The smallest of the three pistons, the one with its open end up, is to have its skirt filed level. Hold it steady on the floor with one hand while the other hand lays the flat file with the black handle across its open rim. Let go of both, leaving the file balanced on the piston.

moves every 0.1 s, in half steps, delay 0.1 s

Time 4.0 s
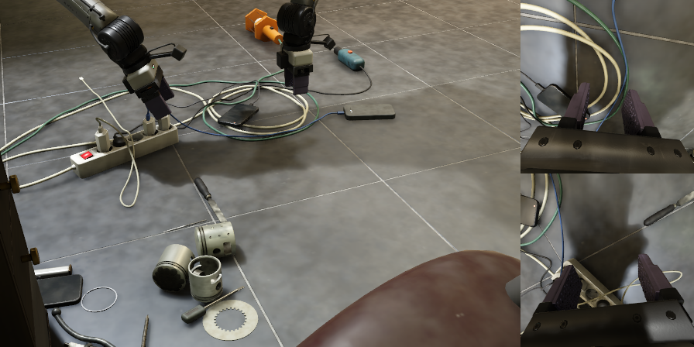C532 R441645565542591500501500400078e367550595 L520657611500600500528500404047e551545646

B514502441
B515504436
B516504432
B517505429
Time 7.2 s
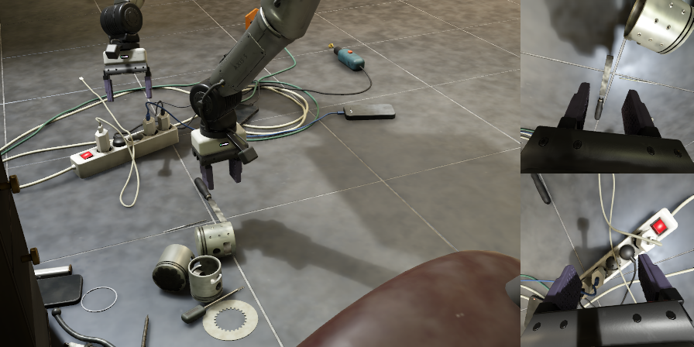C532 R420645576506591458401500485078e440550654 L476657505500600500409500458047e516545479

R500502500 L500502500
R500506500e500506500 L500506500e500506500
R500508500e500510502 L500508500e500510500
hold
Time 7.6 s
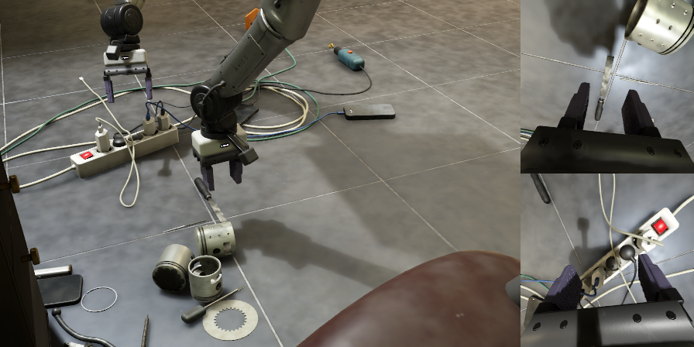C532 R420646576506591458401500485078e440551654 L476658505500600500409500458047e516545479

hold
L500500500
hold
hold
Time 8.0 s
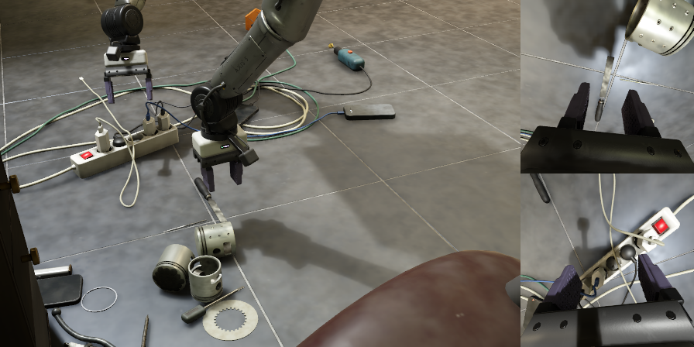C532 R420646576506591458401500485078e440551654 L477659505500600500409500458047e516546479

L495536507500502500490
L490572512
L489586515
L492582510
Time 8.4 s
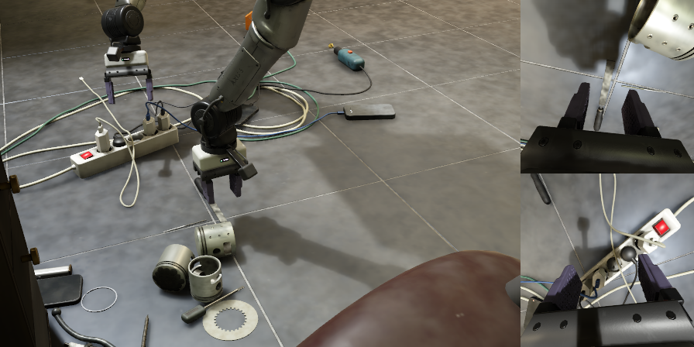C532 R420646576506591458401500485078e440552654 L476669506500600500409500459047e511550484

L497564503
L502542498
L505522495
L505510495
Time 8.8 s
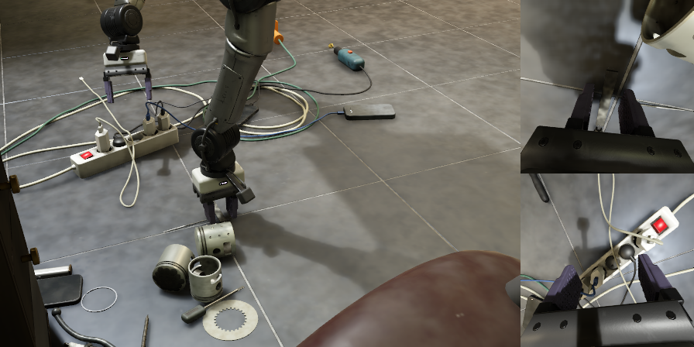C532 R420646577506591459401500485078e440551654 L474681507500600500409500459037e495556496

L503504497
L500502500
hold
R498500500
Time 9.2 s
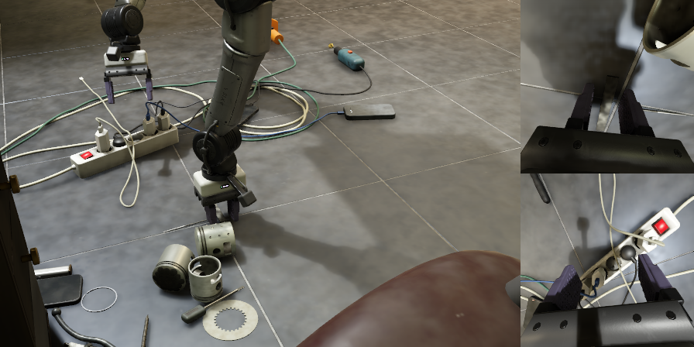C532 R420646576506591458401500485078e440551654 L475682507500600500409500459037e493556498

hold
hold
hold
L500500500502500500464
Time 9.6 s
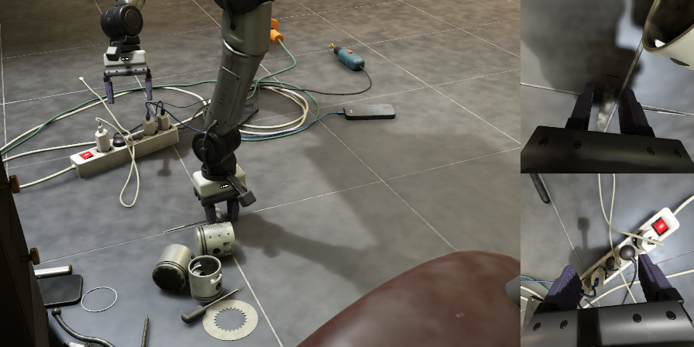C532 R420646576506591458401500485078e440551654 L475682507500600500409500459037e493556498

hold
hold
hold
hold
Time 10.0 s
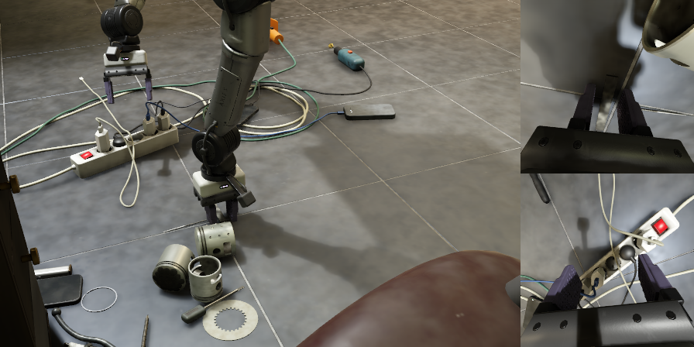C532 R420646576506591458401500485078e440551654 L475682507500600500409500459029e493556498

hold
hold
hold
L500498500
L500492502
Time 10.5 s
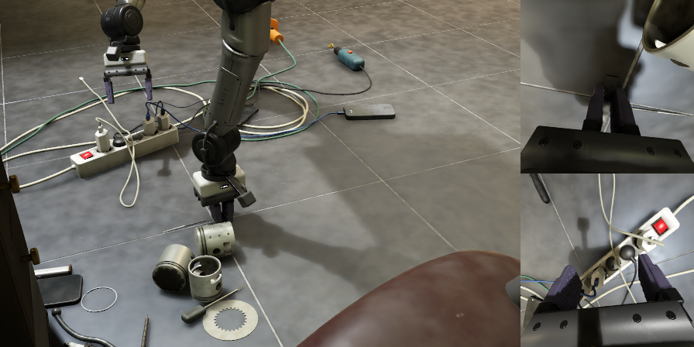C532 R420646576506591458401500485078e440551654 L475682507500600500409500459013e493556498

L500480500
L502458498
L503436497
L503422497
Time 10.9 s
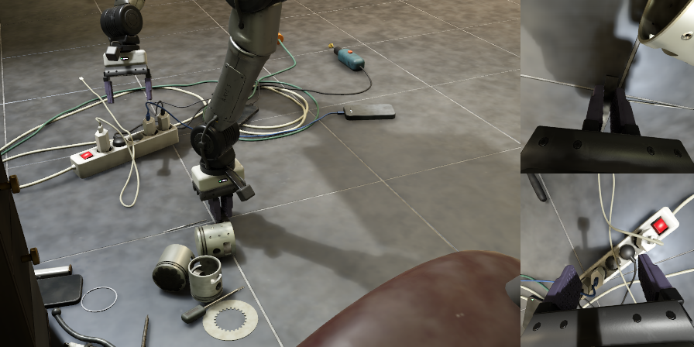C532 R420646577506591458401500485078e440551654 L475675507500600500409500459013e504553489

L502416500
L498426500
L497450503
L497474503
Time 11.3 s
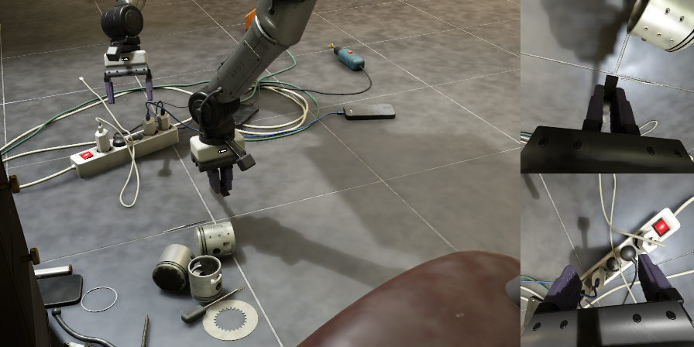C532 R420646576506591458401500485078e440551654 L475660506500600500409500459013e514547480

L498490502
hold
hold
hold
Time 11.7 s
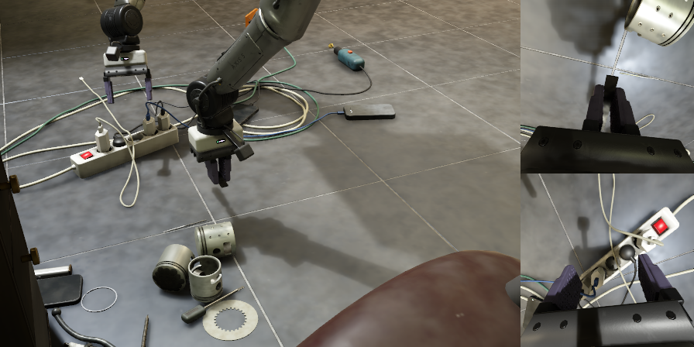C532 R420646576506591458401500485078e440551654 L475657507500600500409500459013e516546478

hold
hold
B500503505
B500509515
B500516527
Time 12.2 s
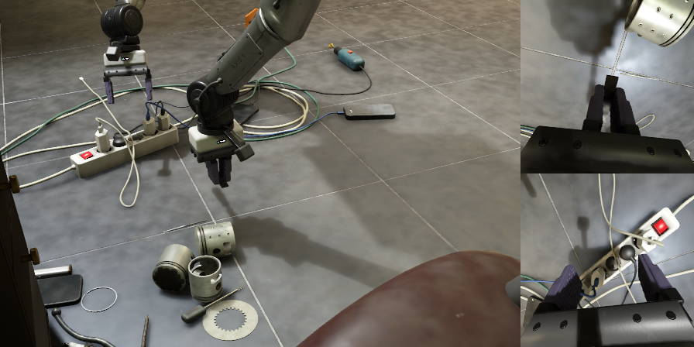C532 R420646576506591459401500485078e440551653 L475657507500600500409500459013e517546478

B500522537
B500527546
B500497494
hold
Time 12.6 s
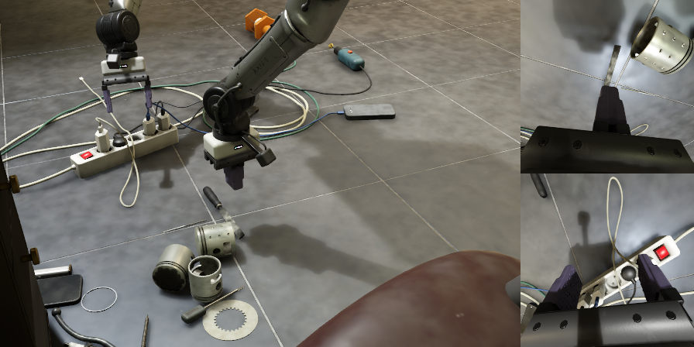C532 R422646562511591459403500474078e434551641 L485657499500600500414500450000e529546475

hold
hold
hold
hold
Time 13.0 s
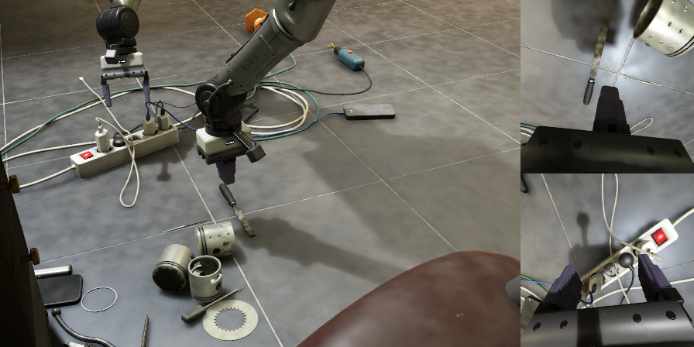C532 R418646574508591460402500479078e436551647 L478657508500600502411500454000e523546476

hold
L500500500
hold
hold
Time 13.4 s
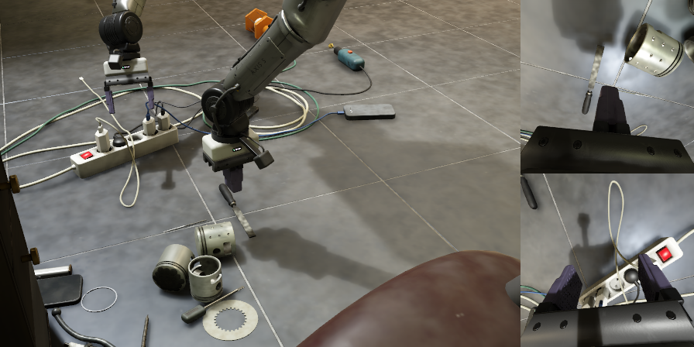C532 R423646564509590458402500479078e437552646 L482656498500600500411500454000e524546476

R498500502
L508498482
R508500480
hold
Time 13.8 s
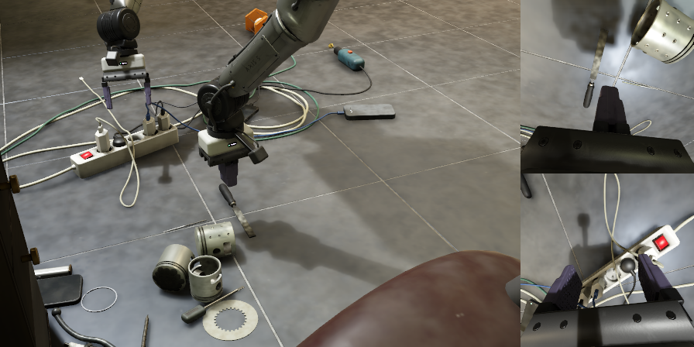C532 R421646568509591459402500479078e436552647 L480657503500600501411500454000e523546476

hold
L512514510500506500540
L531528500500512500540
L536536488500516500540
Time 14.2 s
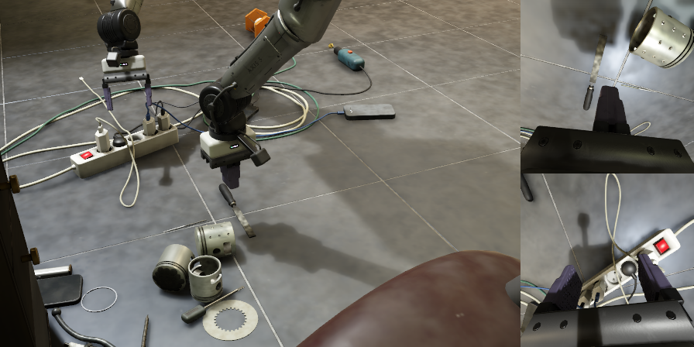C532 R421646568509591459402500479078e437552646 L482658502500600500411500455000e524546476

L528534486500514502540
L511522494500508502539
L499508504500502500500
hold
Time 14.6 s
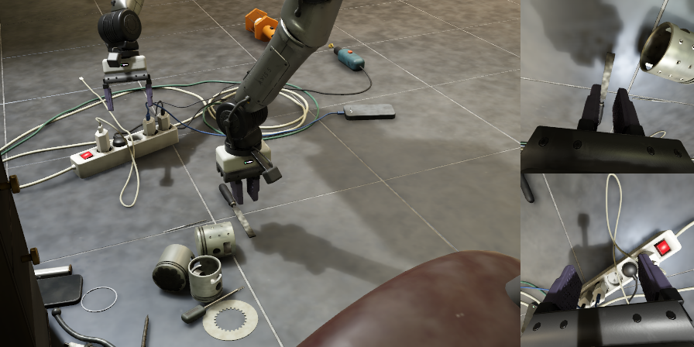C532 R422646567509591459402500479078e437552646 L488665500499600501407500464029e521547478

hold
hold
hold
R502500498
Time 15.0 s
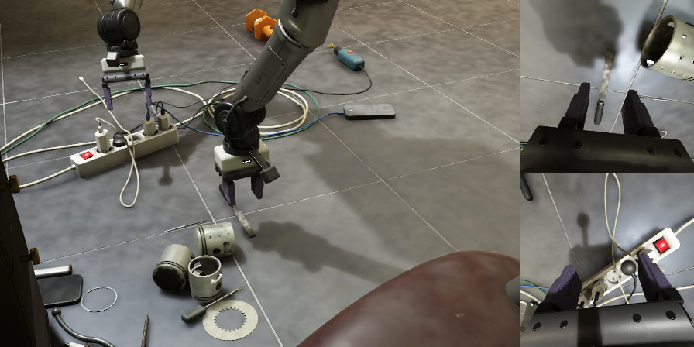C532 R421646568509591459402500479078e437552647 L487665501500600501407500464046e521547478

hold
hold
L502526498500500500490
L504554491
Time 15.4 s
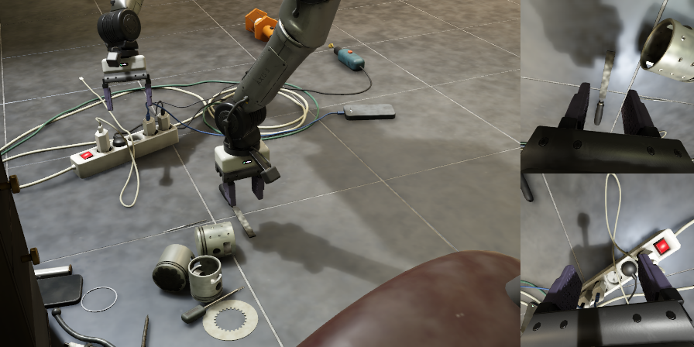C532 R421646568509591459402500479078e437552646 L487665501500600500407500463046e521547478

L503566493
L500562498
L498546500
L498528500
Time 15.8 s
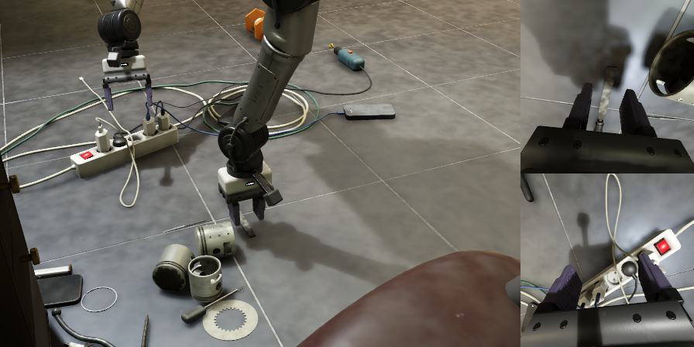C532 R421646567509591459402500479078e437552646 L488677499500600501407500463036e510553487

L502514498
L505508497
hold
L500502500
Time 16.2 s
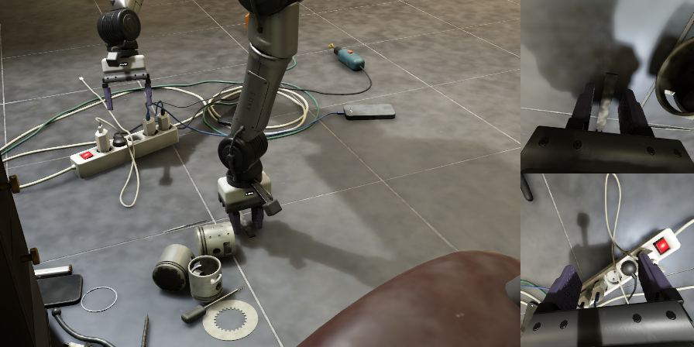C532 R421646568509591459402500479078e437552646 L488682499500600501407500463036e503555492

hold
hold
hold
hold
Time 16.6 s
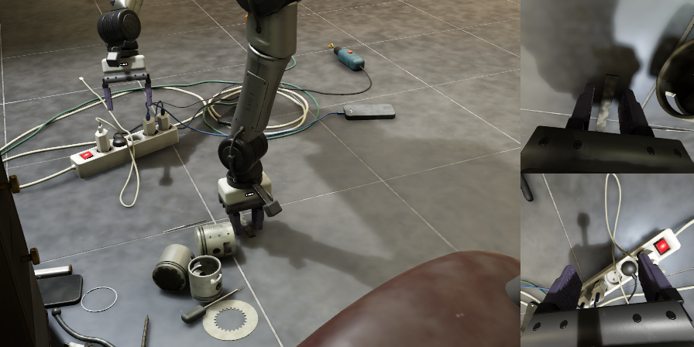C532 R421646568509591459402500479078e437552646 L488682499500600500407500463036e502556492

hold
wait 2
L500500498
hold
hold
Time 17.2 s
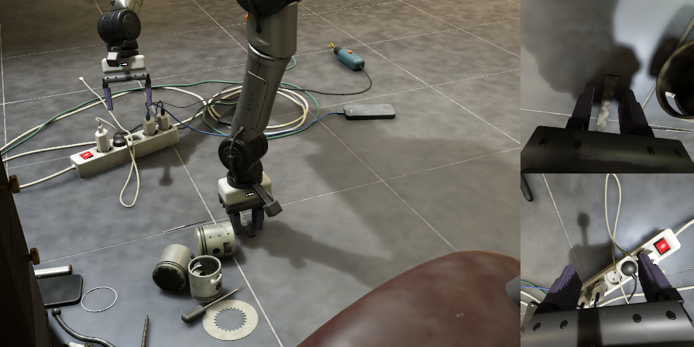C532 R421646568509591459402500479078e437552646 L488682499500600500407500463036e502556492

L502500500
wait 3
L500500500500500500464
hold
hold
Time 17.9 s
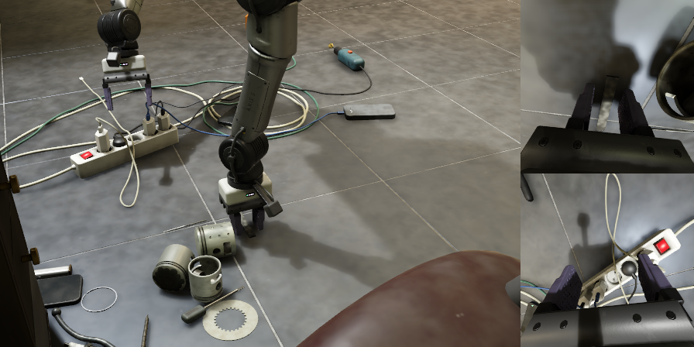C532 R421646568509591459402500479078e437552646 L488682499500600500407500463036e503556492

hold
hold
hold
hold
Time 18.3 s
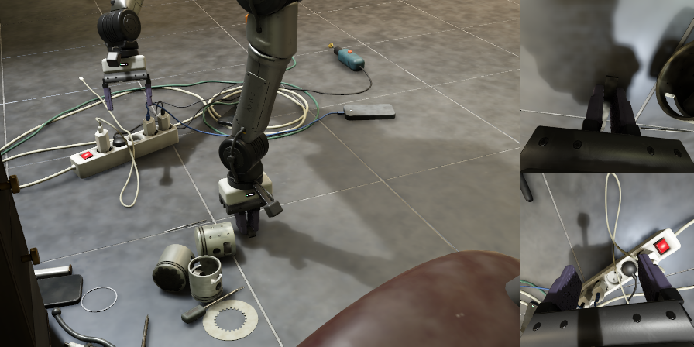C532 R421646568509591459402500479078e437552646 L488682499500600500407500463014e503556492

hold
L500494500
L500486500
L502468500
L500444500
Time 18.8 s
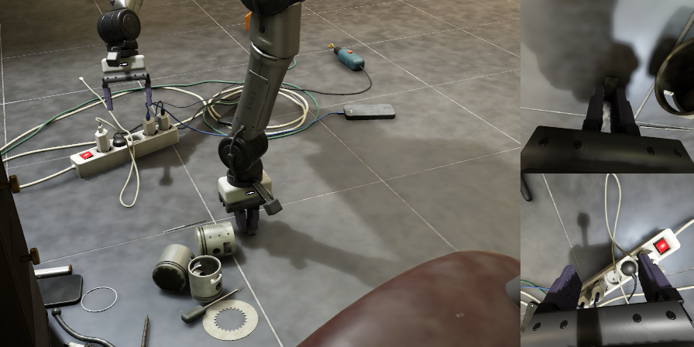C532 R421646568509591459402500479078e437552646 L488680499500600500407500463013e508554488

L502426498
L502416498
L500418500
L498440500
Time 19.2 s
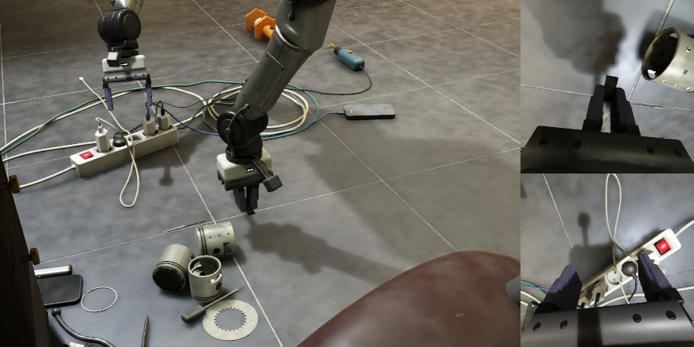C532 R421646567509591459402500479078e437552646 L488666499500600500407500463013e521548478

L497464503
hold
L498496502
hold
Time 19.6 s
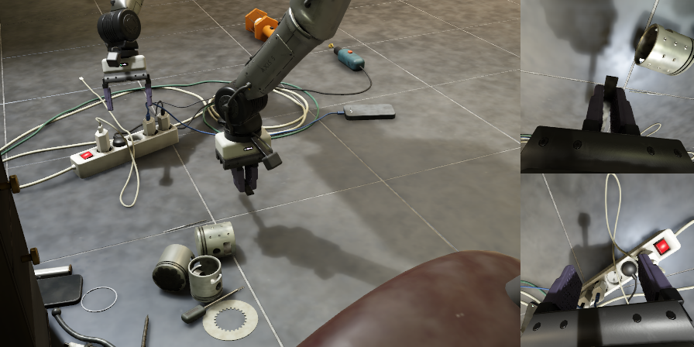C532 R421646568509591459402500479078e437552646 L488657499500600500407500463013e526543473

hold
B500502501
B500505507
B500510518
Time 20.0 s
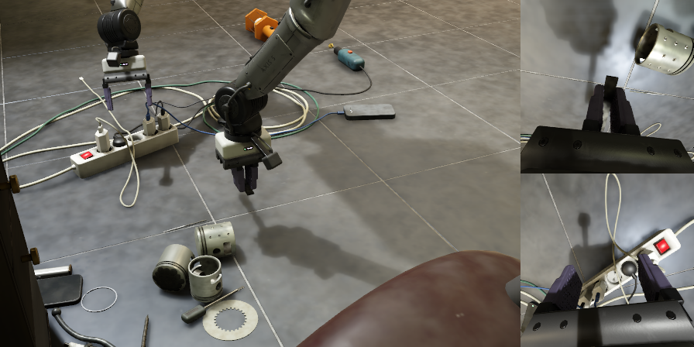C532 R421646568509591459402500479078e437552646 L488657499500600500407500463013e527543473

L503500495 B500517529
B501524539
B503529549
B504534558
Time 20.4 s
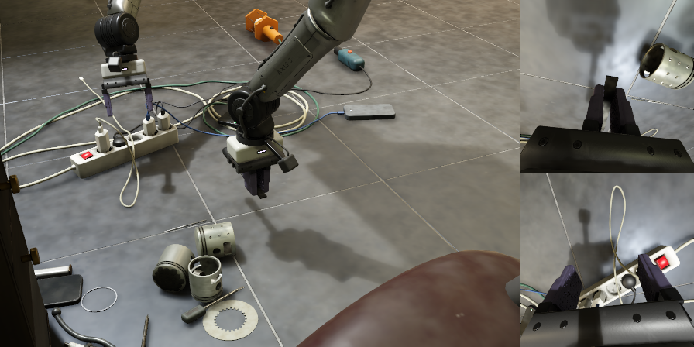C532 R423646558512591460404500471078e433552637 L495657495500600500410500456013e536543471

B506540565
B509543570
B511546575
B514547578
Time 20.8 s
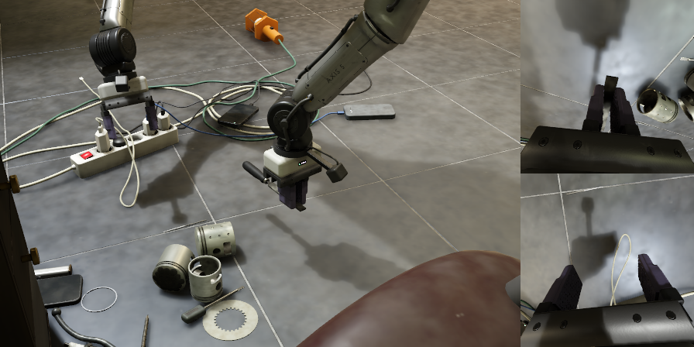C532 R430646531519591463411500453078e424552611 L513657483500600500420500440013e557543468

B518547580
B521546579
B523543577
B523539573
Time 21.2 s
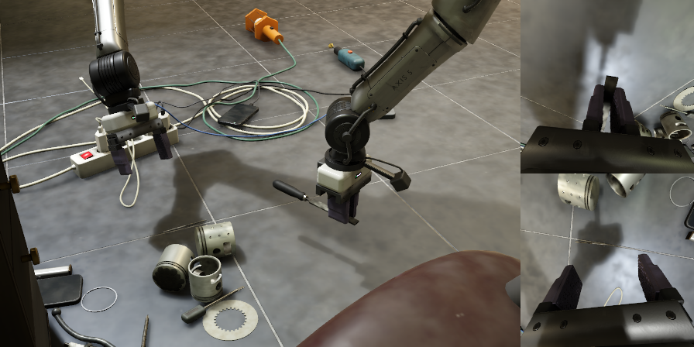C532 R443646498528591468425500434078e417552574 L535657471500600500437500423013e581543467

B523535569
B523530562
B521524554
B518519545
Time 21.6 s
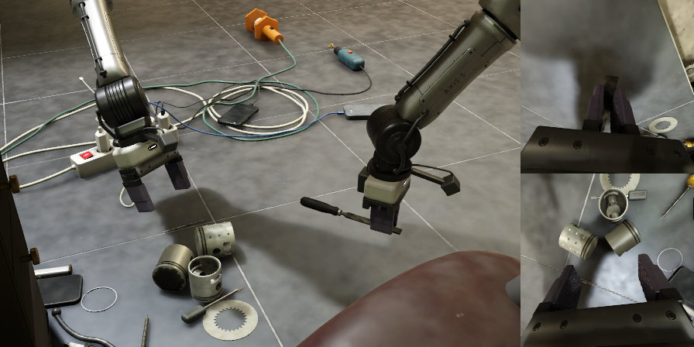C532 R456646470534591475440500420078e415552540 L551657463500600500454500411013e597543469

B515515535
B511510525
B504504514
hold
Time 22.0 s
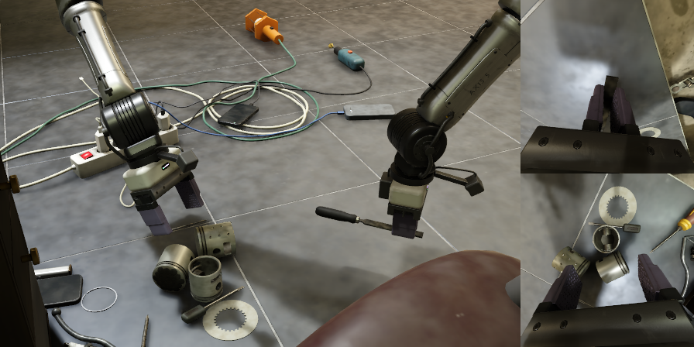C532 R463646456536591479450500413078e414552522 L558657460500600500464500407013e603543471

hold
hold
hold
hold
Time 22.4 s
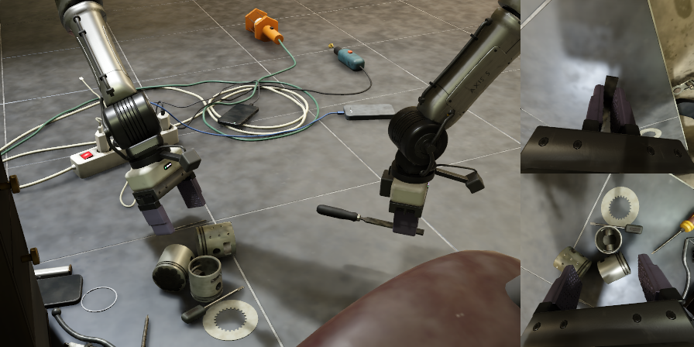C532 R463646458536591479451500413078e414552521 L558657462500600500465500406013e604543472

hold
hold
hold
hold
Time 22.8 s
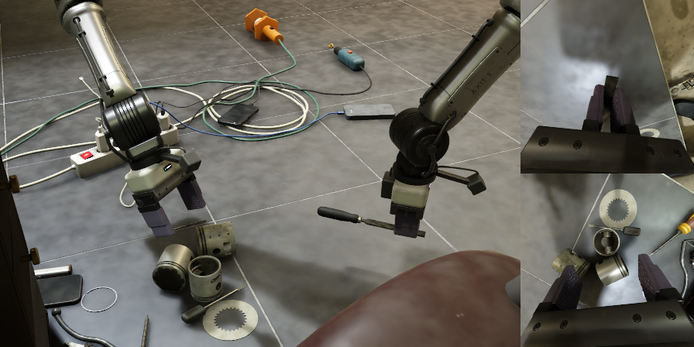C532 R463646456536591479451500413078e414552521 L559657460500600500465500406013e604543472

hold
R510530492
R524560487
R533570483
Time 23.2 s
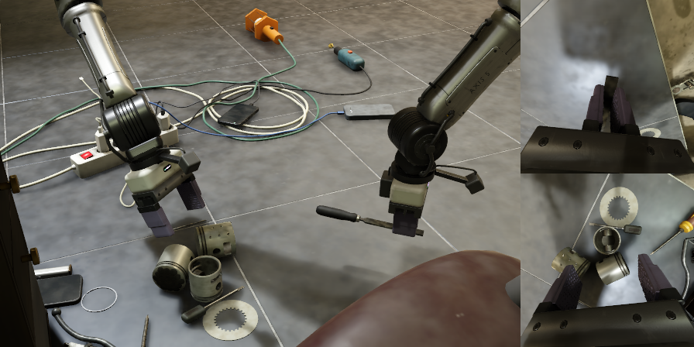C532 R464650457536591479451500413078e418554516 L558657461500600500465500406013e604543472

R532564485500498500500
R516540490
hold
hold
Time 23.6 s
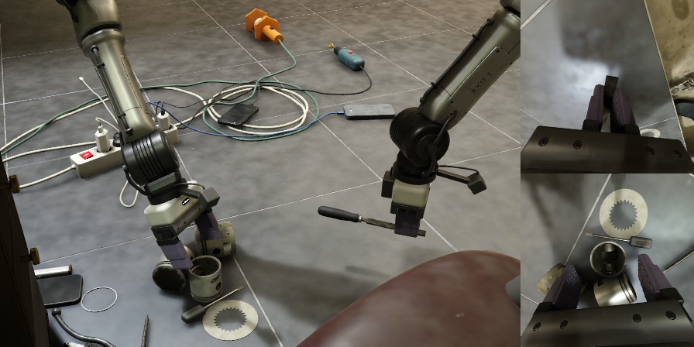C532 R469661454537591479451500413078e425556508 L559657461500600500465500406013e604543472

R495500505
R500502502 L496500499
R508514498 L470498484500494500500
R513526495 L436498469500488500500
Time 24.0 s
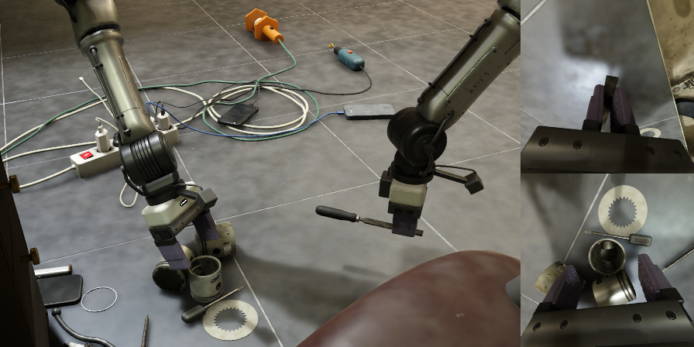C532 R468661454537591479451500413078e425556507 L558657461500600500465500406013e603543472

R511528494 L409502458500486500500
R504524491 L401506458500484500500
R505520495 L397510459500484500500
R505518497 L402514462500486500500
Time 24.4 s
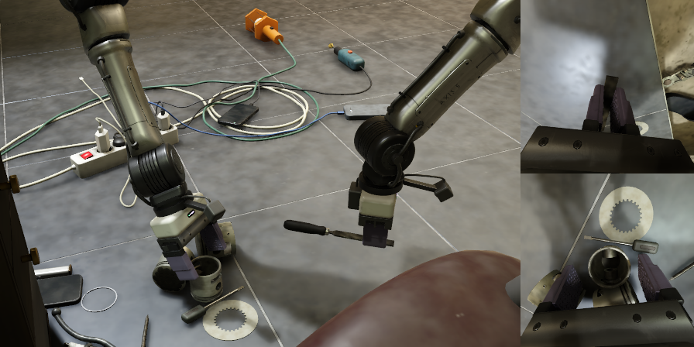C532 R471667453537591479451500413078e430557501 L541657453500600500475500403013e592549470

R506514499 L411518466500488502500
R504508499 L424518471500492502500
L453510481
R500502500 L484502493
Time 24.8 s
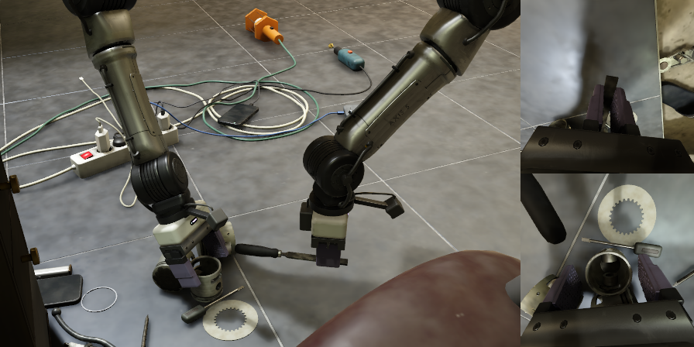C532 R472670452537591479451500413078e434557496 L522661446500600500483500401013e574555466

L502500502500500500500
R507500503500500500460 L507500503
R504500501500500500460
R498500498500500500460
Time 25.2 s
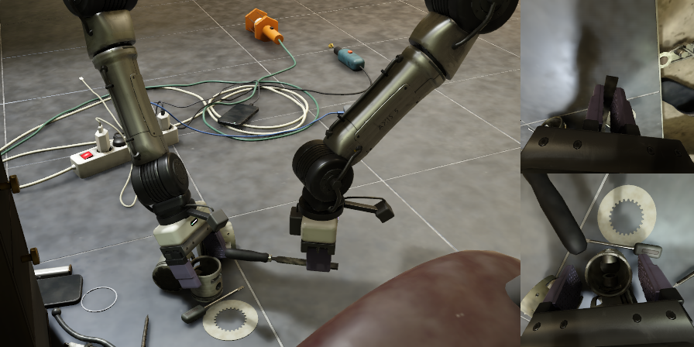C532 R472670452537591479451500413078e434557496 L520661445500600500484500401013e572556466

hold
R498500498500500500460
R500500502500500500460
R502500502500500500460
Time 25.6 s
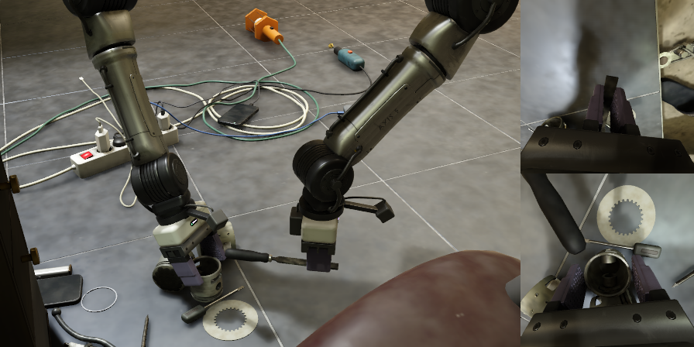C532 R472670452537591479451500413057e434557496 L520661445500600500484500401013e572556466

R502500502500500500490
R500500500500500500490
R500500500500500500490
hold
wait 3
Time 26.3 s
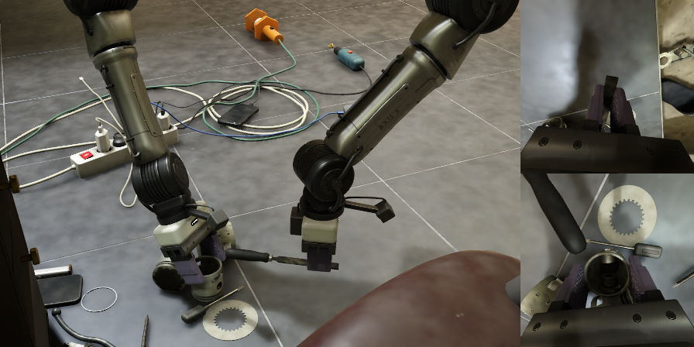C532 R472670452537591479451500413056e434557496 L520661445500600500484500401013e572556466

hold
hold
hold
L498500500
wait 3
L466508505
L435516510
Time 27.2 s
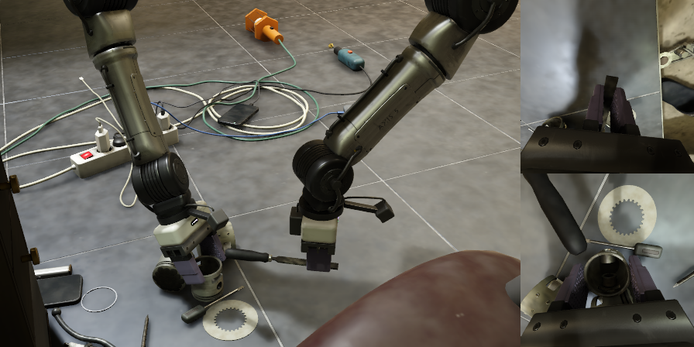C532 R472670452536591479451500413056e434557496 L519662445500600500484500401013e572556466

L415516514500500502500
L413512514501500504500
L423510512501500506500
L439510511502500508500
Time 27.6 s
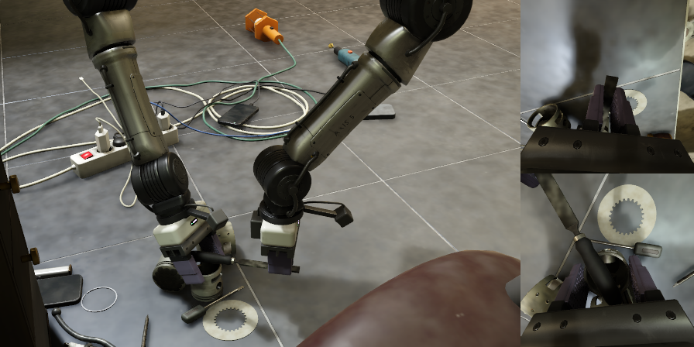C532 R472670453536591479451500413056e434557496 L500665448497600501484500401013e552558465

L457512507
L473510506501500504500
L484508501
L496506501500500500500
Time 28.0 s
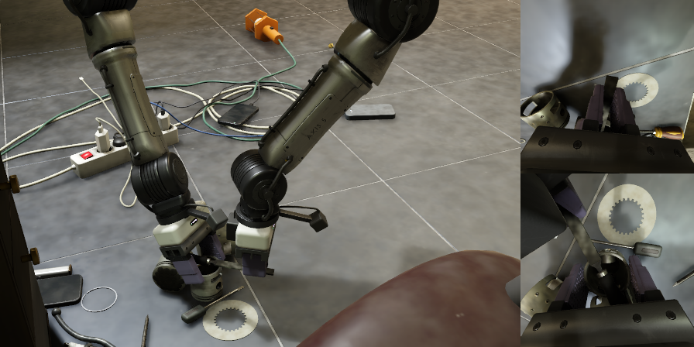C532 R472670453536591479451500413056e434557496 L493668449494600501484500401013e543557464

L500502500
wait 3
L502502500500500498500
hold
hold
L504502499500500498519
hold
hold
